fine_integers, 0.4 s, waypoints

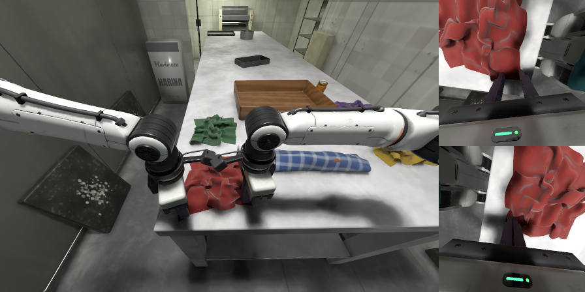R 351 -78 13, 0 0 -100, 99 15 0, 2. L 327 103 13, 0 0 -100, -95 -31 0, 40. Base. Head 0 45. Camera 150 0 429, 71 0 -70, 0 -100 0
35121,-7837,1329,20479,23804,-11,163,32700,10343,1328,-25439,18417,-25,4003,0,0,0,-10,7835

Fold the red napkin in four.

35181,-7874,1029,20569,23737,42,0,32951,10464,1028,-25438,18443,-104,3002,2,0,-7,-34,7833
